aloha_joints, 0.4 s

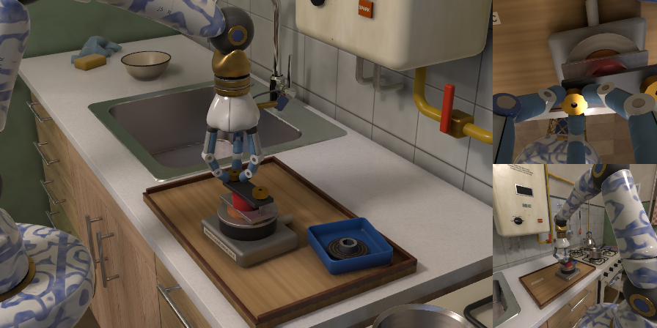R joints -11 17 -4 101 1 63 117, 490 60 137, 0 0 -100, -33 -94 0, 20, tips 0 -19 146, 16 7 146, -15 10 146. Torso joints 542. Base. Camera 308 -961 660, 17 88 -44, 98 -20 -2
[-0.195, 0.288, -0.066, 1.763, 0.018, 1.092, 2.035, 0.14, 0.000, -0.019, 0.146, 0.016, 0.007, 0.146, -0.015, 0.010, 0.146, 0.542, 0.000, 0.000, 0.000]

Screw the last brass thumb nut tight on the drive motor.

[-0.224, 0.286, -0.099, 1.763, 0.025, 1.091, 2.358, 0.04, 0.000, -0.004, 0.138, -0.006, 0.003, 0.135, 0.000, -0.009, 0.134, 0.542, 0.000, 0.000, 0.000]
